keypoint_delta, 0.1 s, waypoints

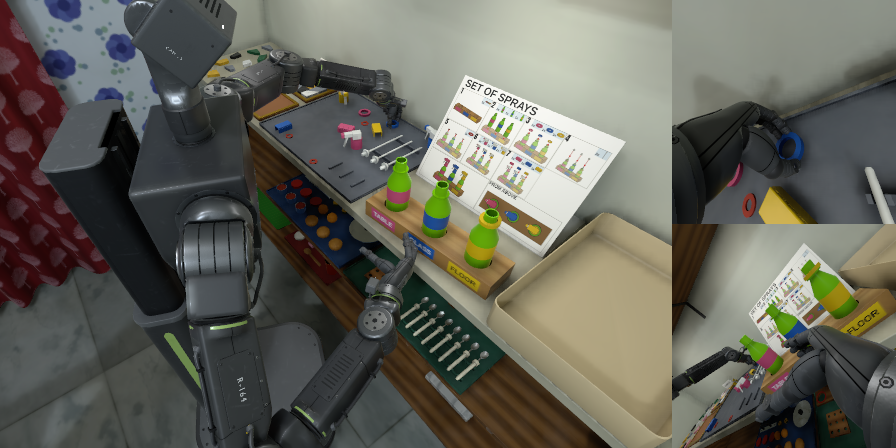R 80 633 561, -34 0 94, 94 0 34, 81, tips 13 -10 103, 18 89 104, 3 90 105, -11 90 102, -24 88 86. L 168 727 1206, 0 100 0, -48 0 -88, 35, tips 12 -16 104, 20 -63 105, 5 -66 104, -8 -33 52, -17 -33 47. Base. Camera 1569, -3 71 70, 100 4 0

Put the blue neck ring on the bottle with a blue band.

R501500499498500499497500500t500500500i500500500 L500476500507500513493500487t502491499i499510499m500502500r500500497l500500498 B500500500
